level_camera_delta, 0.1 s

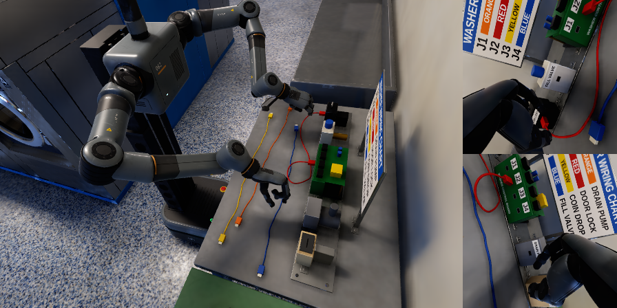R 59 737 438, 13 85 -50, 99 -11 8, 12, tips 16 26 123, 25 66 125, 6 44 75, -13 41 66. L 225 743 877, 40 84 37, -82 15 55, 16, tips 16 -24 123, 26 -69 125, 6 -43 75, -13 -40 67. Camera 844, -9 74 66, 99 13 0

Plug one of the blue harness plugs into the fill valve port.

R485500466498519500500t500500500i500500500m500500500r500500500 L493504491501485500501t500500500i500500500m500500500r500500500
